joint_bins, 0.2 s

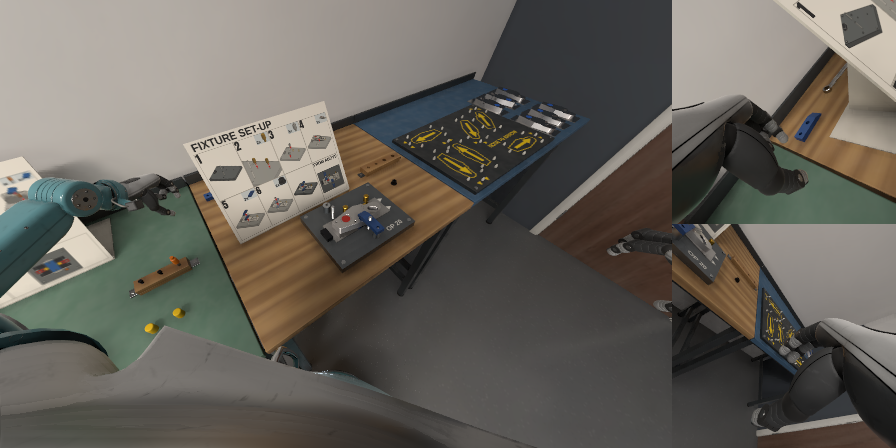R joints -6 43 37 132 60 -78 -22, 397 -420 238, 36 -19 -91, 85 46 25, 77, tips 16 1 124, 24 93 125, 7 93 126. L joints -25 60 30 98 61 -42 15, 417 575 119, 24 -8 -97, -92 -33 -20, 27, tips 15 -18 124, 15 -76 125, 6 -44 74. Torso joints 404. Base. Camera 112 20 574, 60 16 -78, 26 -97 0

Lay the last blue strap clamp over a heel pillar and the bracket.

128 128 128 128 128 128 128 204 128 128 128 128 128 128 128 128 128 180 134 79 86 123 135 148 73 128 128 128 128 128 128 128 128 128 128 128 128 128
